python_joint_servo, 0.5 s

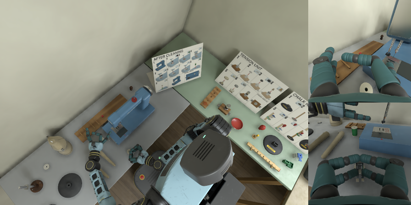R joints 6 10 -86 86 115 66 6, 332 85 44, 89 25 -37, 27 -96 0, 0, tips 19 -6 109, 19 7 109, -19 12 109, -19 -12 109. L joints 10 32 -31 75 138 -29 -21, 562 147 106, 69 -71 -18, -72 -70 0, 25, tips 19 -25 104, 19 -66 131, -19 -66 131, -19 75 127. Torso joints 810. Base. Camera 207 194 1290, 19 -35 -92, -72 -68 12
right.servo_j([0.112, 0.180, -1.505, 1.501, 2.011, 1.146, 0.099])
right.gripper.move(0.000)
right.move_thumb(0.019, -0.006, 0.109)
right.move_index(0.019, 0.007, 0.109)
right.move_middle(-0.019, 0.012, 0.109)
right.move_ring(-0.019, -0.012, 0.109)
left.servo_j([0.180, 0.557, -0.533, 1.306, 2.411, -0.509, -0.369])
left.gripper.move(0.025)
left.move_thumb(0.019, -0.025, 0.104)
left.move_index(0.019, -0.066, 0.131)
left.move_middle(-0.019, -0.066, 0.131)
left.move_ring(-0.019, 0.075, 0.127)
torso.move(0.810)
base.move(0.000, 0.000, 0.000)

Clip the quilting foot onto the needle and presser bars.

right.servo_j([0.147, 0.181, -1.353, 1.659, 2.288, 1.178, -0.166])
right.move_thumb(0.019, -0.004, 0.108)
right.move_index(0.019, 0.006, 0.108)
right.move_middle(-0.019, 0.009, 0.107)
right.move_ring(-0.019, -0.009, 0.107)
left.move_ring(-0.019, 0.076, 0.127)
